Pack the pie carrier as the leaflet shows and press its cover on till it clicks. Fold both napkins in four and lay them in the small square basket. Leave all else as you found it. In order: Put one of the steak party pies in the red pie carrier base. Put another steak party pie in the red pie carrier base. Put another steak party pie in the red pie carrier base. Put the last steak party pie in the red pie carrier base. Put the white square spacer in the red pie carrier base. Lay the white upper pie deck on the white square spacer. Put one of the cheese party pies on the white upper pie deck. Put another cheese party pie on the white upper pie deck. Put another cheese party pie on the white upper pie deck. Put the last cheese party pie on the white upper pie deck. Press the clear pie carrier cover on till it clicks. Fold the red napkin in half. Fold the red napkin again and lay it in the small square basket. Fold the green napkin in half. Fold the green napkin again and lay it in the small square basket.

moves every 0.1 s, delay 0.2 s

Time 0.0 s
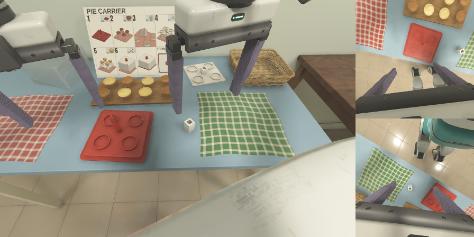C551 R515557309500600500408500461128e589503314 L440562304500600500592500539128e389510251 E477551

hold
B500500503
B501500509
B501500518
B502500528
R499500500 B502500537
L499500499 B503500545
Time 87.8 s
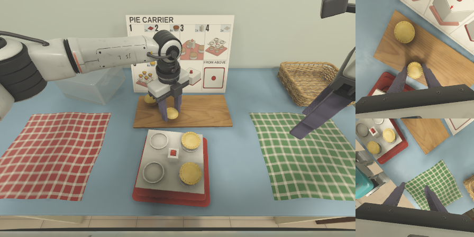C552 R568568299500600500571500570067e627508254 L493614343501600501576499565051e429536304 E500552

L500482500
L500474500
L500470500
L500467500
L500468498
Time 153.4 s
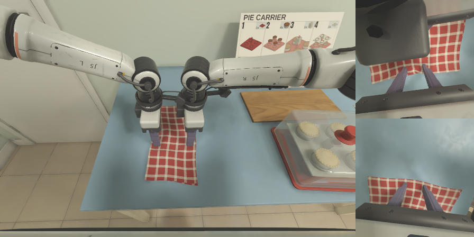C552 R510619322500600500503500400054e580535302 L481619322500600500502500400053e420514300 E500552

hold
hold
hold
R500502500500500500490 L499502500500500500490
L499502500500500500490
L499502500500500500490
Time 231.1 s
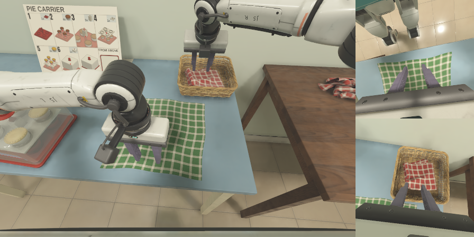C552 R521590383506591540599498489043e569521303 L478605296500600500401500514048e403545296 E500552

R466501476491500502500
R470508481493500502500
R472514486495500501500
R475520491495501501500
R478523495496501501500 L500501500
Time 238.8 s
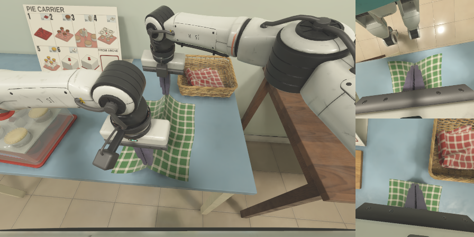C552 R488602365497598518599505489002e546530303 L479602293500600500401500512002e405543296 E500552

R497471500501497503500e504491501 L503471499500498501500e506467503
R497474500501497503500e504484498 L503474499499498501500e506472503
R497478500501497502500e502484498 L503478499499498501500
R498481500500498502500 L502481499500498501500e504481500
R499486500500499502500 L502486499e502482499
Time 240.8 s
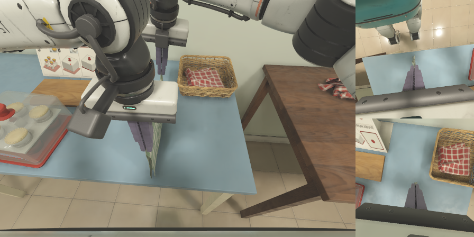C552 R485579364488597520599513498002e551518303 L482579292497600500400497505002e410522298 E500552

R513513499500500502500 L513514499500500502500
R515513499 L515513499501500502500
R516512499499499502500 L517512499501500502500
R517512498 L517512499500500502500
R517512498499500501500 L517512498500500502500
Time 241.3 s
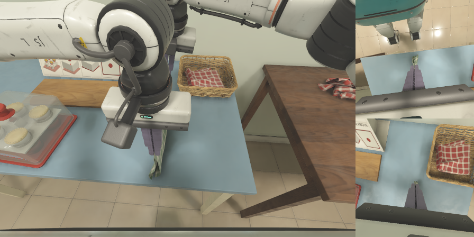C552 R490584364486597520599515498002e559520303 L487585291494600500400494505002e417524301 E500552

R516513499499500501500 L516512498500500502500
R516513499 L516513499500500502500
R516514499499500501500 L515514499500500502500
R516514499 L515514499501500502500
R515514498500500501500 L515514499501500502500
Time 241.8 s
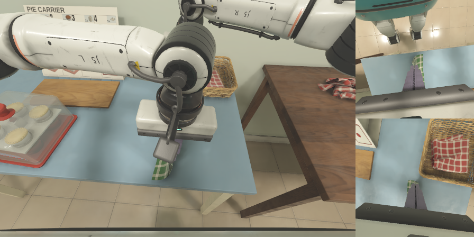C552 R499591363484597518599517499002e569524303 L496592291489599500401489505002e429526304 E500552

R515514499500500501500 L516513499500500502500
R515514499499500501500 L516513499500500502500
R515514499499499501500 L515514498501500502500
R515514499500499502500 L515515498501500502500
R515514499500500502500 L515514499500500503500
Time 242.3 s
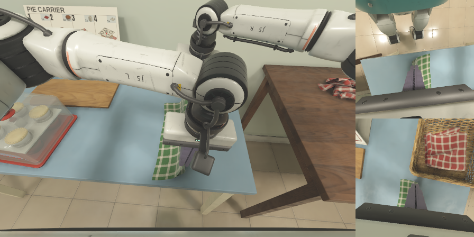C552 R508599362482597517598519498002e577528302 L504599290485599501401485505002e441529305 E500552

R515514499 L515514499500500503500
R515515499499500501500 L514514499500500502500
R515515499500500502500 L514514499501500502500
R515515499500500502500 L514515499501500502500
R514514498 L515515498500500502500
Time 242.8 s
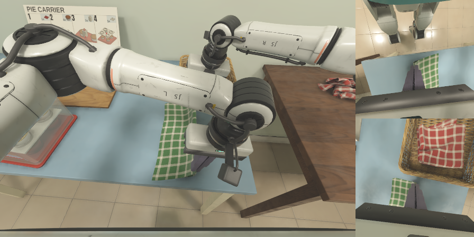C552 R516607362479596516598521499002e585532300 L512607289480598501402480505002e453533304 E500552

R513513499499499501500 L514514498500500502500
R513513499499500502500 L512512499500500502500
R510510499 L510509500
R507507500 L508507499501500501500
R503504500 L504504499
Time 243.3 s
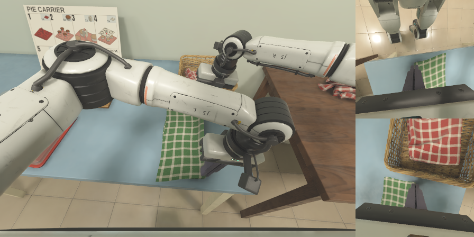C552 R524614361476596515597524499002e592537298 L520615289475597502403475505002e464537301 E500552

hold
hold
hold
R501499500500499500534 L500499500499500500534
R501498500 L500498500
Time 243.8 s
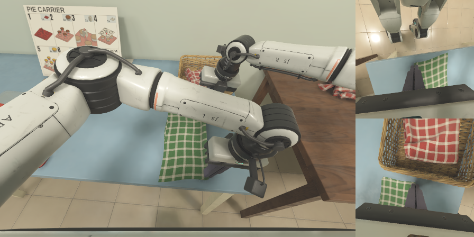C552 R526616361476596515597525499002e593538297 L522617288474597503404474504002e467538300 E500552

R501497500 L501498500500500500500
R500497500 L501498500
R500498500 L500497500
R500498500 L500497500
R501497500500501500500 L500497501
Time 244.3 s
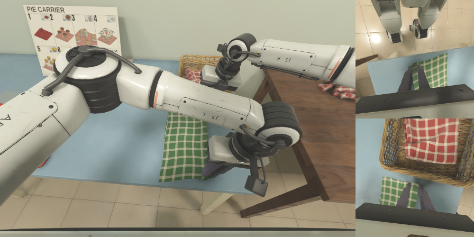C552 R526615361476596515597525499036e593538297 L522616288474597502403474505027e467538300 E500552

R501496499 L501495501500499499500
R502492498500501499500 L501490500500498498500
R503487497500502499500 L500486501500498497500
R504484495499502498500 L497485503500498497500
R504484493499502498504 L495485505500497497505
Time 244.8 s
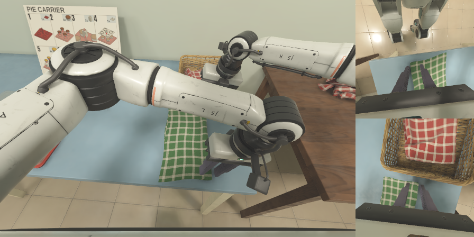C552 R526613360476596516597524498036e594536297 L522613289476597502403476503036e465536300 E500552

R502489493499505499500 L494490505501495498500
R502494495498508499511 L493494504501492498512
R502496495497510499500 L490496506501489498500
R502495494496512499508 L485495509501487497512
R503494491496514499500 L481493511501485496500
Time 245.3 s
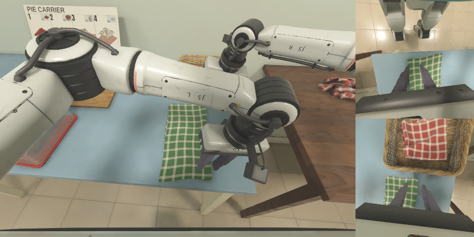C552 R528606357480597516597522489047e596532296 L520607291481598501402481495044e459533302 E500552

R503494488496515499509 L479493512501484496509
R503494487496516499500e502490498 L477493513501483496500
R503493487495517499508 L477493514501483496508
R503493487495517499500 L477492514501483496500
R502494487495517499509 L477492514501482496509
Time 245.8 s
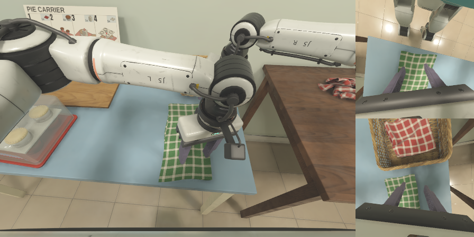C552 R530603352485598514591519463064e597528295 L510603297488599499406489467065e443531305 E500552

R501495486495517498500 L479493514502482497500
R500495487496517498509 L481495514502483497508
R500497487496517499500 L484497514501483496500
R499499486495517499500 L487498514501482496500
R497500486496517499500 L489500514501482498500
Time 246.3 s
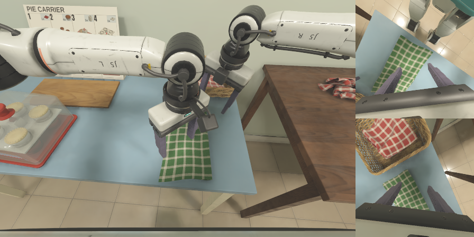C552 R530600345492599509574512434090e596524295 L498599305496600499422497437090e425530304 E500552

R495500485497517499500 L490502515500482500500
R495502485498517499500 L492504515500482500500
R494504484498518499500 L494505514500482500500
R492506484498518499500 L497506514500482500500
R491507485498517499500 L499507513500483501500
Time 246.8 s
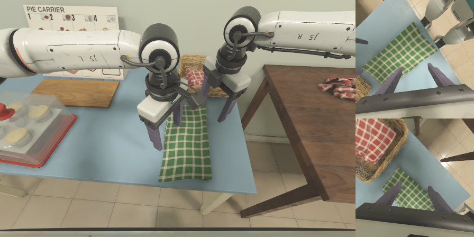C552 R529600337495600505549507413090e595523295 L492599312500600500448500415090e417531302 E500552

R491507486498516499500e493497503 L499507512500483501500
R492507487498515499500e493497503 L499507512500484500500
R492506488498514499500 L499506511501486500500
R493505489498512499500 L500505509501488500500
R495504491498510500500 L500504508500490500500
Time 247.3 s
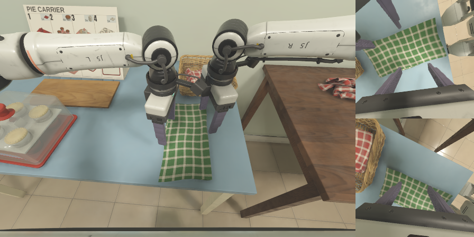C552 R524603329499600503519503402090e592522296 L491603320500600499479499402090e418533302 E500552

R496504492499508500500 L500503506500492500500
R496503494499506500500 L500503505500494500500
R497502496499504500500 L500502503500495500500
L500501501
hold
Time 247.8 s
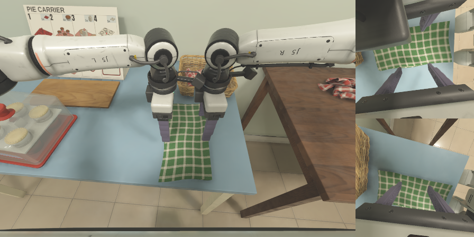C552 R521606324500600500501500400090e590522297 L491605324500600500496500400090e419534302 E500552

L500500500
hold
R500501500500500500490 L500501500500500500490
R500506500 L501506500
R501512501500499500500 L502513500500499500500
R502516501 L503516500
R501516501500499500500 L503516500500499500500
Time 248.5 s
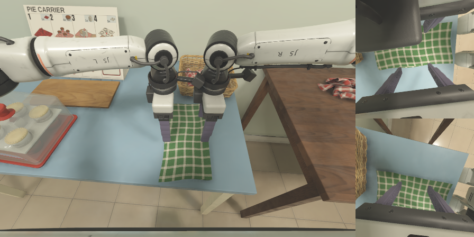C552 R521607324500600500499500400090e590523298 L491607324500600500499500400086e419535302 E500552

R501514500 L503514500
R501512500501499500500 L502512500501499500500
R501509500 L501509501
R500507500 L501507500
R500506500 L501506500
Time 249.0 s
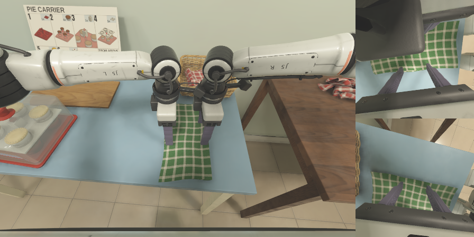C552 R522615324500600500501500400080e589527298 L492615324500600500501500400080e421539303 E500552

R500506500 L501506500
R500506501 L500506500
R500505500 L500505500
R500503500 L500503500
L500501500
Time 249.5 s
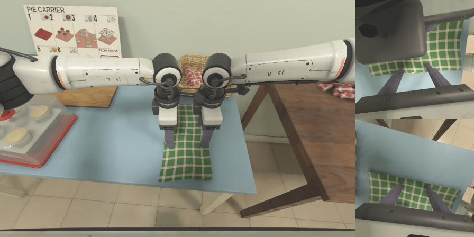C552 R522618324500600500501500400080e589529299 L493618324500600500501500400080e422541303 E500552

hold
hold
R500501500
R500501500500500500490 L500501500500500500490
R500501500500500500490 L500501500500500500490
R500501500500500500490 L500501500500500500490
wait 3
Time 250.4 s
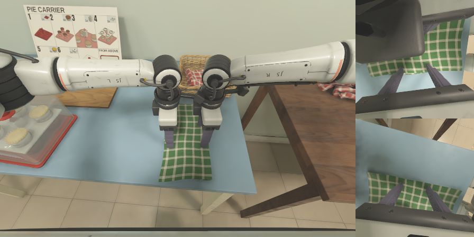C552 R522619324500600500501500400079e589529299 L493619324500600500501500400074e422541303 E500552

R500501500500500500493 L500501500500500500492
hold
hold
hold
hold
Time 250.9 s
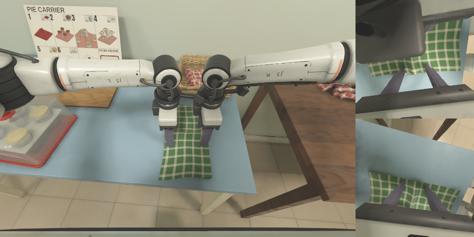C552 R522619324500600500501500400069e589529299 L493619324500600500501500400070e422541303 E500552

hold
R501501500500500500492 L500501500500500499493
hold
hold
hold
R500501501500500500492 L500501500500500500492
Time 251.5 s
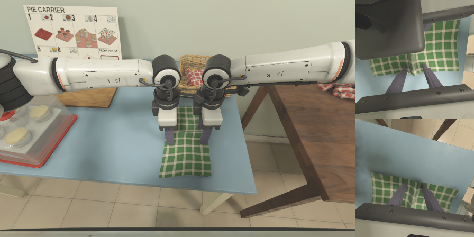C552 R522619324500600500501500400055e589530299 L493619324500600500501500400055e421541303 E500552

hold
R500501500
hold
hold
R500501500500500500492 L499501501500500500492
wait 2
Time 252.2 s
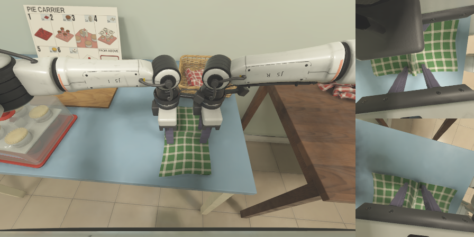C552 R522619324500600500501500400047e589530299 L493619324500600500501500400047e421541303 E500552

hold
R501501501500500500492 L500501500500500500491
hold
hold
R500501500
hold
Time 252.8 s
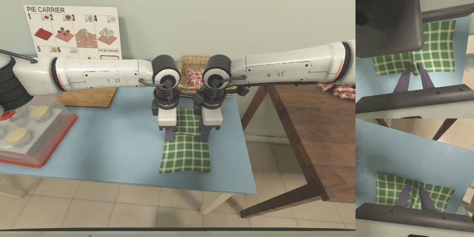C552 R522619324500600500501500400031e589530299 L493619324500600500501500400030e421541303 E500552

hold
hold
R500501500500500500494 L500501500500500500495
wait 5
R501501500500500500494 L499501500500500500494
hold
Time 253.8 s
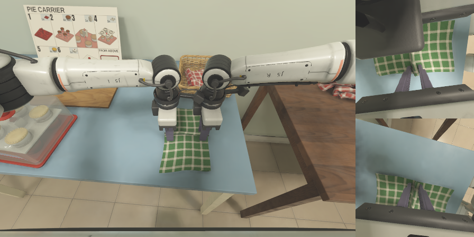C552 R522619324500600500501500400025e589530299 L493619324500600500501500400025e421541303 E500552

hold
hold
R500501501500500499494 L500501501500500500493
hold
hold
R501501500
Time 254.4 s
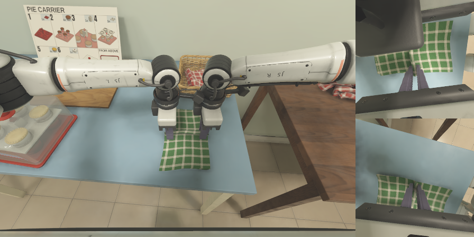C552 R522619324500600500501500400014e589530299 L493619324500600500501500400013e421541303 E500552

hold
hold
R500501501500500500497 L500501500500500500497
L500501500500500500496
L500501500500500500508
R500501500500500500497 L500501500500500500497
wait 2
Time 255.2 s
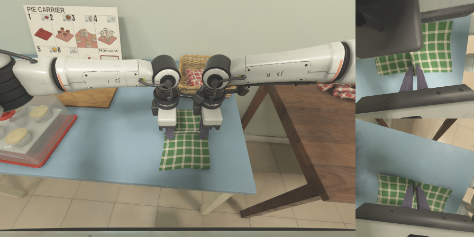C552 R522619324500600500501500400011e589530299 L493619324500600500501500400011e421541303 E500552

L500501500500500500508
hold
L500501500500500500508
hold
hold
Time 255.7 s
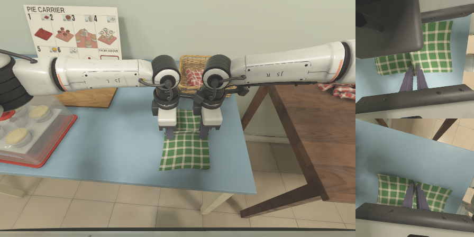C552 R522619324500600500501500400010e589530299 L493619324500600500501500400011e421541303 E500552

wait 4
R500501500500500500495 L500501500499500500490
R500501500500500500495
R500501500500500500495
hold
R501501500
hold
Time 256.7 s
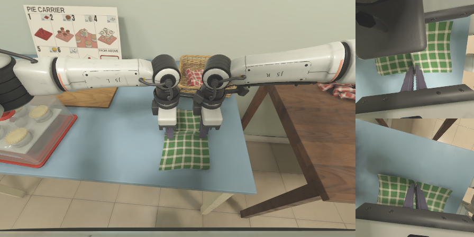C552 R522619324500600500501500400006e589529299 L493619324500600500501500400008e421541303 E500552

L499501500
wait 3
R501500500 L499500500
hold
R500498500 L500498501
R500497500 L500497501
hold
R501500500500500500490
hold
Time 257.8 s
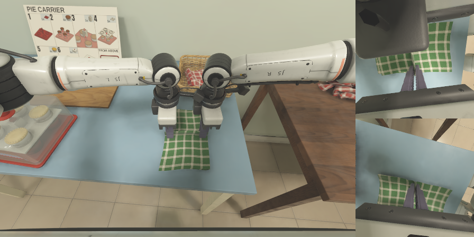C552 R522618324500600500501500400006e589529299 L493618324500600499501499400007e421541303 E500552

hold
hold
L499500500
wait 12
L499500500501500501510
L499500500501500501506
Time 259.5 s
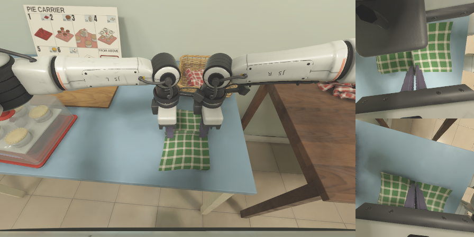C552 R522618324500600500501500400003e590529298 L493618324500600500501500400007e421541303 E500552

L499501500500500500500
hold
L500500500
hold
hold
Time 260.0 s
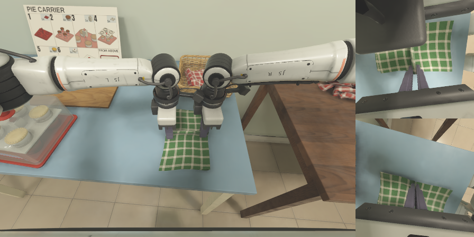C552 R522618324500600500501500400003e590529298 L492618324500600500501500400013e421541303 E500552

hold
L500500500500500500494
L500500500500500500494
L500501500500500500495
hold
hold
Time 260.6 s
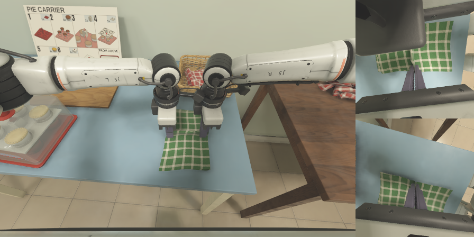C552 R522618324500600500501500400003e590529298 L493618324500600500501500400003e421541303 E500552

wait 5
R500493501 L500494500
R500485501 L500486500
R500480501 L500480501
R500478500 L500478501
R500477500 L500477501
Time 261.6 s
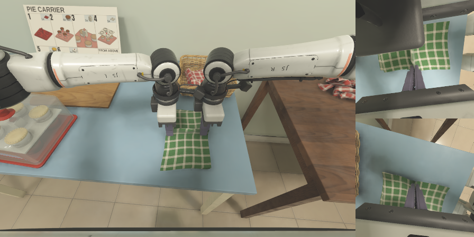C552 R522614324500600500501500400003e590528298 L493614324500600500501500400003e421539303 E500552

R500477501e499485498 L500476500
R500477501 L500477500
R500476501 L500476501
R500476501 L500477502
R500477501 L501476502
